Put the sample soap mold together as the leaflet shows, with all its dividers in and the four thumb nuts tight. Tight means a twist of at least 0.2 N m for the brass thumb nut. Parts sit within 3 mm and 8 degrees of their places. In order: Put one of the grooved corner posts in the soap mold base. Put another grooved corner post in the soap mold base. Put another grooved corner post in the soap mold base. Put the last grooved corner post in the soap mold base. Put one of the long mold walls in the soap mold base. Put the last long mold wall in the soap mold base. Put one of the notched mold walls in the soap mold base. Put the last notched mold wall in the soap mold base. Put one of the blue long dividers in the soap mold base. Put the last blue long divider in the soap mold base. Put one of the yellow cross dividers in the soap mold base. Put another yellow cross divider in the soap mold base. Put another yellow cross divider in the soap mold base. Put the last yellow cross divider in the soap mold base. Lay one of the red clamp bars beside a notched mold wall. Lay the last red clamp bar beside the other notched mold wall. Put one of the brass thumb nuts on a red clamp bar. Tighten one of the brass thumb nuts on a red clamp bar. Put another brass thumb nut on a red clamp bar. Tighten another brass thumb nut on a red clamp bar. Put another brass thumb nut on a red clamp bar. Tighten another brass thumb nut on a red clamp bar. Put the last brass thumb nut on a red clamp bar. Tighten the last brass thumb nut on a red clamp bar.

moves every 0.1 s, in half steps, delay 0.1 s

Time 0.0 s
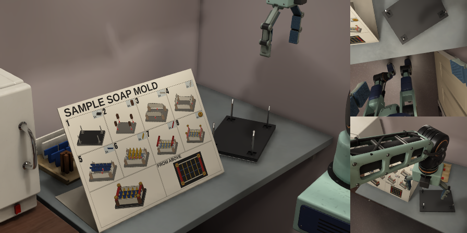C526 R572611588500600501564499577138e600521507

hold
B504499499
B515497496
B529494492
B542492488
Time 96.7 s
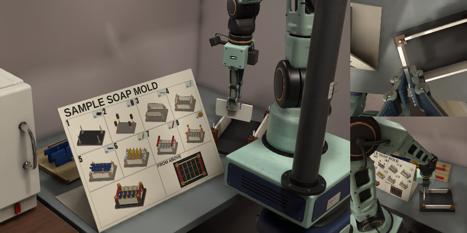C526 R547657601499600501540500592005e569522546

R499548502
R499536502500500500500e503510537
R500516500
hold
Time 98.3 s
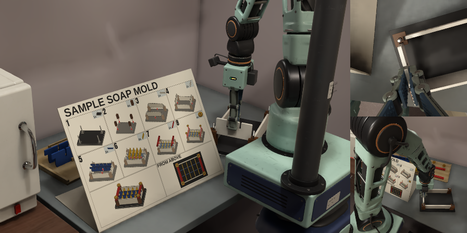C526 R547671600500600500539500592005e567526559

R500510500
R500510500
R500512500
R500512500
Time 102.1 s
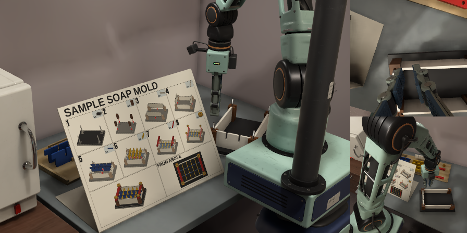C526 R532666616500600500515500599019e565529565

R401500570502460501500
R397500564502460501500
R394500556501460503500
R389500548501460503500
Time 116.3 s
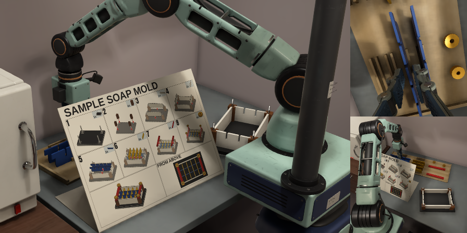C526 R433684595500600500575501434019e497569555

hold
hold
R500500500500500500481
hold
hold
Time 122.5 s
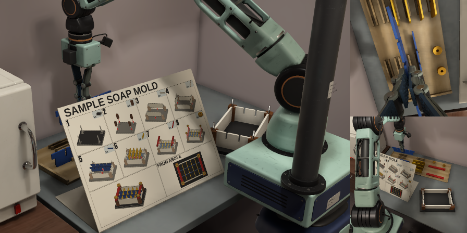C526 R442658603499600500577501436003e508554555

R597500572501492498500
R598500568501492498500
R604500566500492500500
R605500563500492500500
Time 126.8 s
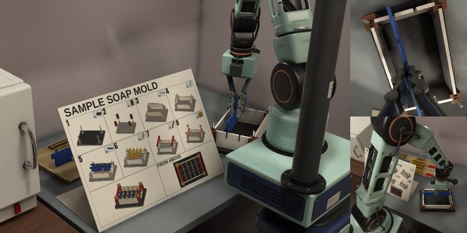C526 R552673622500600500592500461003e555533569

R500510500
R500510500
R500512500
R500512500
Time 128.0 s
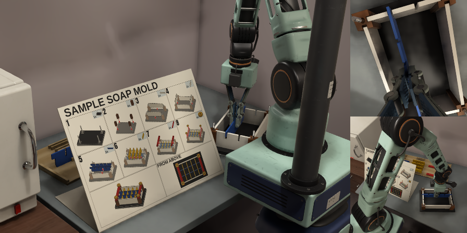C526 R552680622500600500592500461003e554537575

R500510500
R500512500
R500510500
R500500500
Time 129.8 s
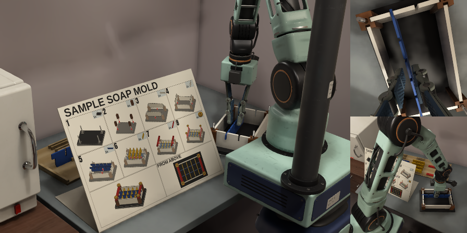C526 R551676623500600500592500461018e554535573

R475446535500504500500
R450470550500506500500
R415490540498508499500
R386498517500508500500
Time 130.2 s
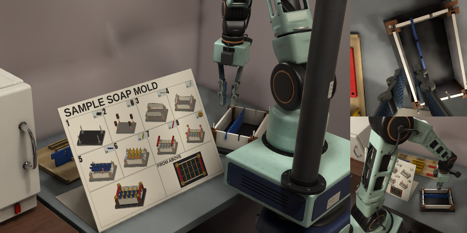C526 R543666630500600500591500458018e553533568

R373502493500508500500
R374502476500510500500
R378500467502510501500
R378498458502510501500
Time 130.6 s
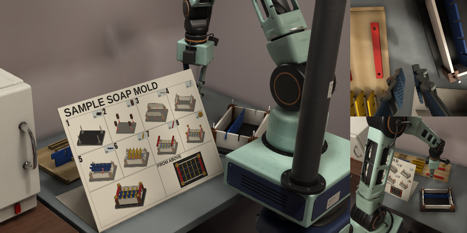C526 R516666628501600500588499452018e540537568

R381500453501510503500
R383502452499508502500
R382500449499508502500
R386500447500510500500
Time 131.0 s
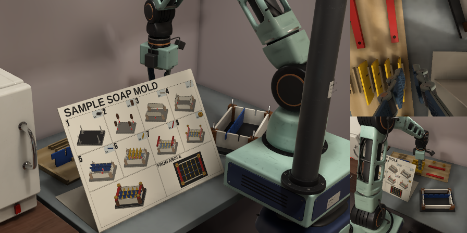C526 R490666617501600500584499446018e529540562

R387500445502510501500
R388502443501510503500
R387502440499510502500
R388506441500508500500
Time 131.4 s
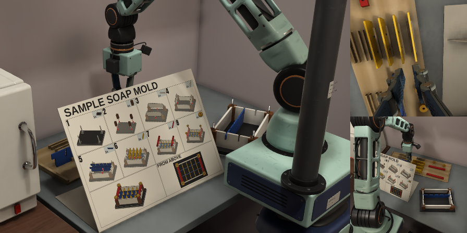C526 R465666604500600500580500439018e517544555

R394526444500508500500
R404542446501508503500
R430542461501506503500
R458532476
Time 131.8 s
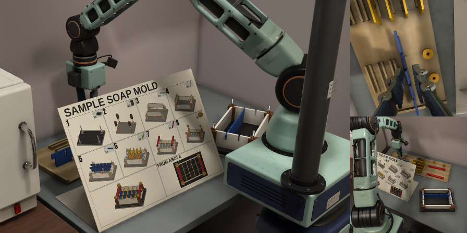C526 R442672592501600500576500435018e505555549

R482516492
hold
hold
hold
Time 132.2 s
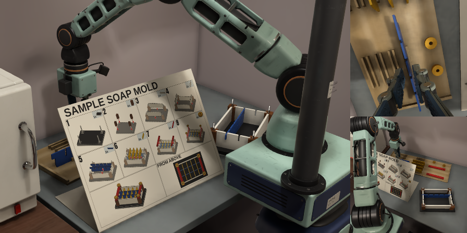C526 R439675590500600500575500434018e501559548

hold
hold
R501500503
hold
hold
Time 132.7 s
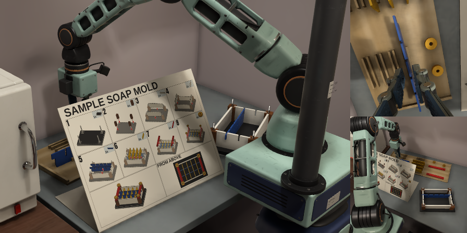C526 R439675590500600500575500434018e501559548

hold
R500508500
R500518500500502500500
R500532500
R500540500
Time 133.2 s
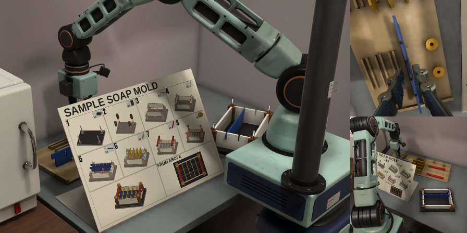C526 R439677590500600500575500434018e501560549

R500534500
R500524500
hold
R500502500
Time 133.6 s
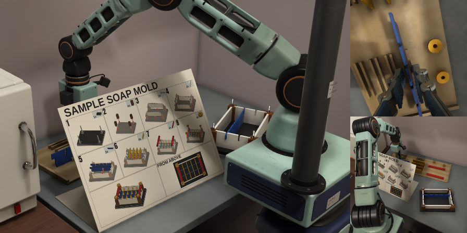C526 R439684590500600500575500434018e498564550

hold
R500500500500500500482
hold
hold
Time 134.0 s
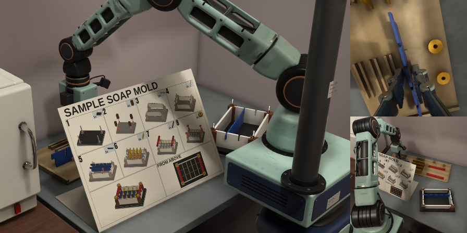C526 R439685590500600500575500434012e498564550

hold
hold
hold
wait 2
R500482500
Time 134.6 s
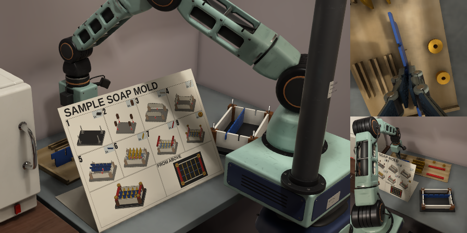C526 R439685590500600500575500434003e498564550

R500460500
R500434500
R504414502
R515406509500498500500
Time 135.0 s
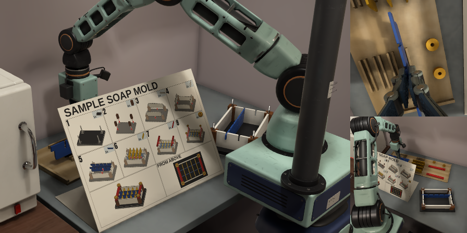C526 R439676590500600501575501434003e501559549

R530414521
R558440541498496499500
R584466557499492497500
R600486565498492499500
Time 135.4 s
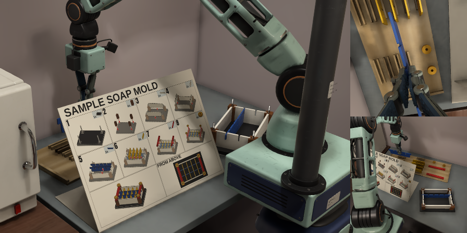C526 R446658595499600501576501435003e510549548

R604496566500492500500
R605500567501492498500
R606500565501492498500
R607500564501492498500
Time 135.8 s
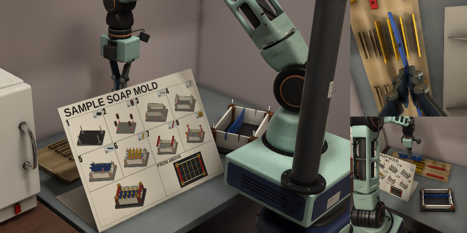C526 R469657610499600501580501440003e521542555

R610500563501492498500
R612500559500492500500
R612500557500492500500
R612498553501492498500
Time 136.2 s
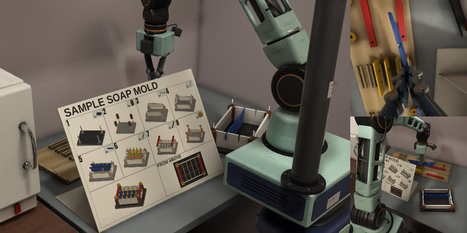C526 R493657624499600501584501445003e531538561

R614500549499492497500
R617500544501492498500
R621500539500492500500
R622498526500492500500
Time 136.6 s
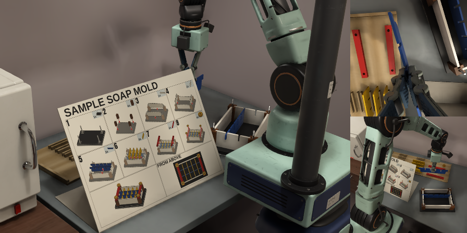C526 R518657635500600501587500451003e541536567

R623500511501492498500
R619500487501492498500
R612498464501492498500
R591498437500492500500
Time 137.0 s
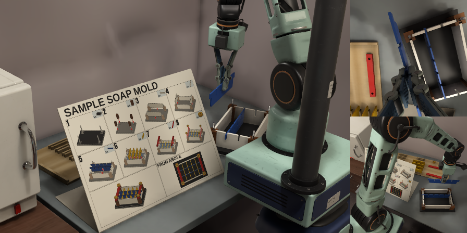C526 R545657638500600501590501456003e552533568

R564500420498494499500
R537504431499496497500
R516512457
R505534480498498499500
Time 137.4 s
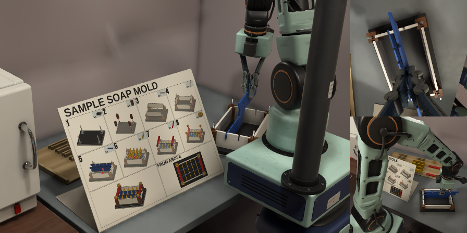C526 R561657623499600502592501461003e560527559

R500552496
R500548500
R498534499
R500516500
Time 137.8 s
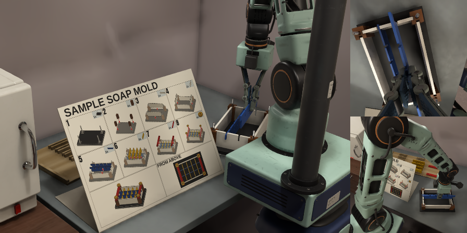C526 R561666621500600500592500462003e559529564

R500504500
hold
hold
R500502500
R498504499
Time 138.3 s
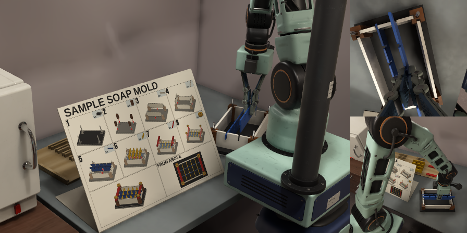C526 R561668621500600501592501462003e559530565

R499506497
R501508498
R500510500
R500512500
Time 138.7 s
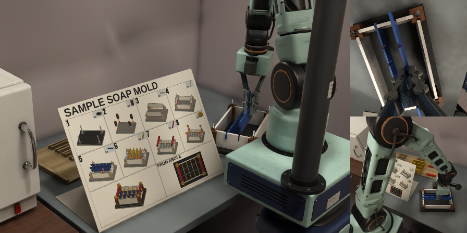C526 R561670620500600501592501462003e559530566

R500512500
R500512500
R500510500
R500510500
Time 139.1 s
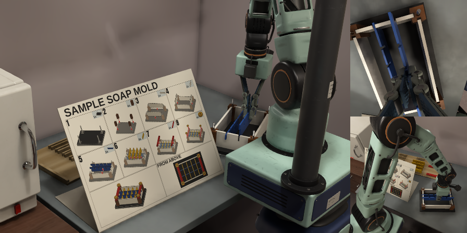C526 R561672620500600501592501462003e558532568

R500510500
R500512500
R500512500
R500510500
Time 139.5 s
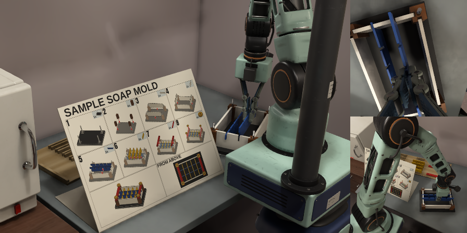C526 R561675620500600501592501462003e558533570

R501510498
R501510498
R500512500
R500512500
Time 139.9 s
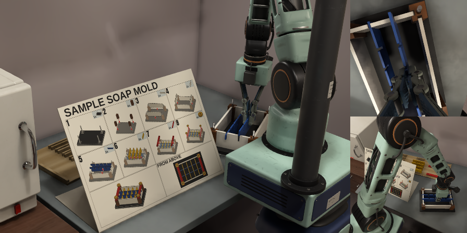C526 R561677620500600501592501462003e558534572

R500510500
R500510500
R500510500
R499510502
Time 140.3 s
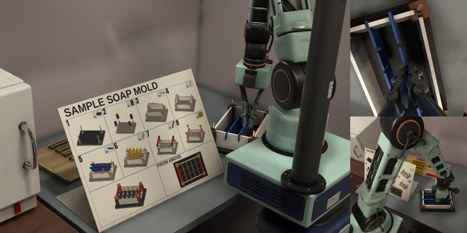C526 R561680620500600501592500462003e557535574

R500512500
R500512500
R500508500
R500500500
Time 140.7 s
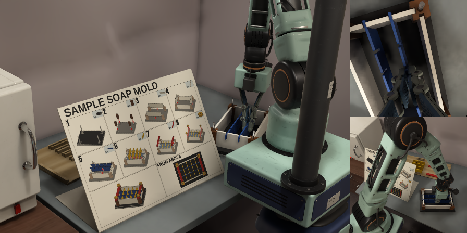C526 R561682620500600501592501462003e557536576

hold
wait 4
R500500500500500500514
R500500500500500500508
hold
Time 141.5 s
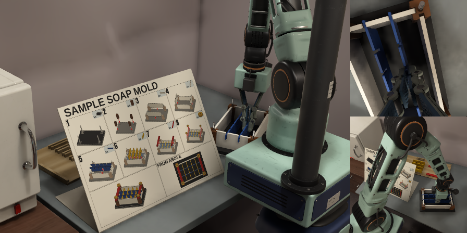C526 R561682620500600501592501462007e557536576

hold
hold
R500488500
R499472502500500500504
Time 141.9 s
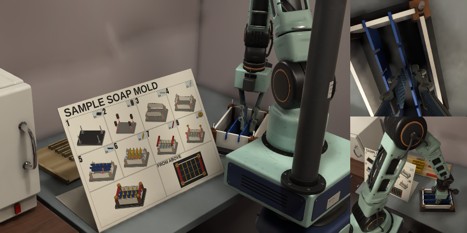C526 R561682620500600501592501462014e557536576

R497448501
R496428505
R478434514500502500500
R453460529498506499500
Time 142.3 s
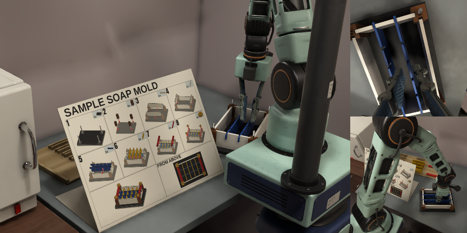C526 R561671621500600501592501462018e558531567

R424482544498508499500
R402496549500512500500
R387500544500512500500
R382502535500512500500
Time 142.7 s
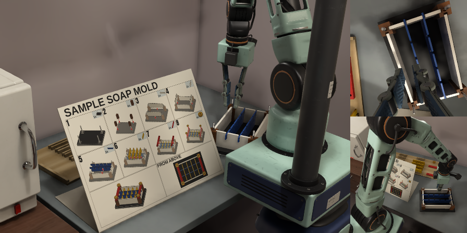C526 R545666629500600501590500456018e551533567

R381502524500512500500
R380500512502512501500
R379500499502512501500
R381500486501512503500
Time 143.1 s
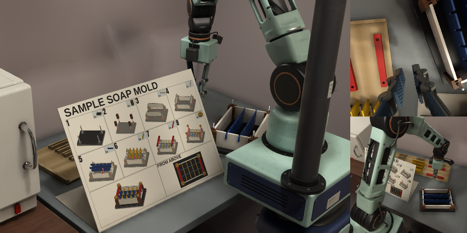C526 R519666634501600500585500448018e537539570

R382502473501512503500
R385504464500514500500
R391520455500512500500
R402538450501510503500
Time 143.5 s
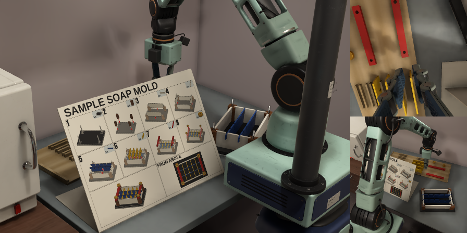C526 R492666629501600500579499439018e525544566

R426542456501508503500
R453536469500506500500
R476522484
R493508497
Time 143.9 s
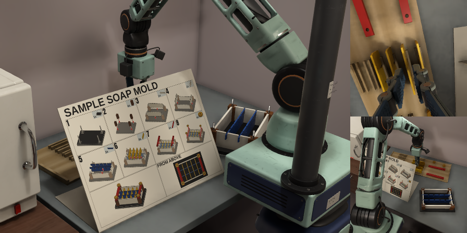C526 R476674619501600500575499434018e515551562

R500500500
hold
hold
R500506500
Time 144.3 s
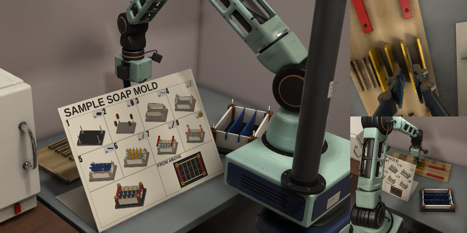C526 R475675619500600500575500434018e515551562

R501514498
R501528498
R500538500
R500538500
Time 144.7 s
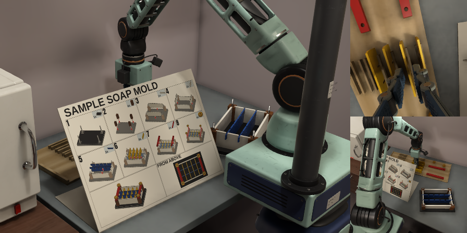C526 R475680618501600500575500434018e514553563

R500526500
R500514500
hold
hold
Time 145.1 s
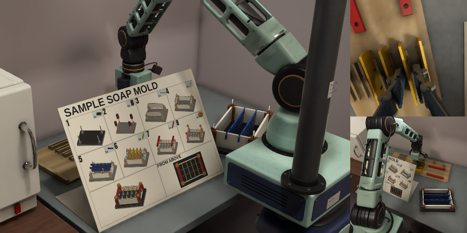C526 R475685618501600500575500434018e512556565

R500500500499500502482
hold
hold
hold
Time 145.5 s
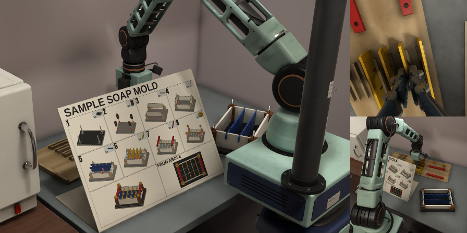C526 R475685618500600500575500434004e512556565

hold
hold
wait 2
R500484500
R500464500
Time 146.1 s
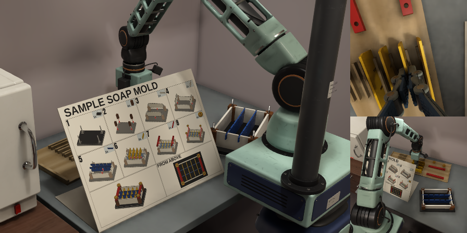C526 R475684618500600500575500434003e512556565

R500436500
R502416501500498500500
R513410506498490499500
R528414515498480499500
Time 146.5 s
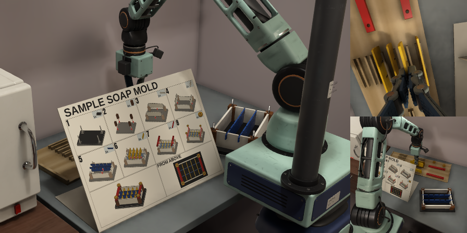C526 R475669619499600500576501435003e516549562

R557436529500460500500
R586464538500442500500
R604484538498430499500
R614496531499424497500
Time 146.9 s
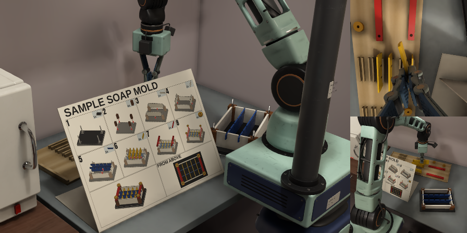C526 R490657626499600500594501466003e528540562

R616500517500422500500
R620500503500420500500
R620498485501420498500
R617500471499420497500
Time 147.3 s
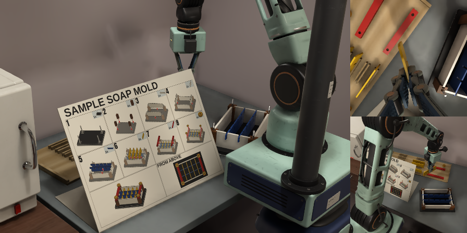C526 R516657628500600500597500525003e543534565

R611500457499422497500
R607500446499422497500
R595498439498426499500
R578500437498434499500
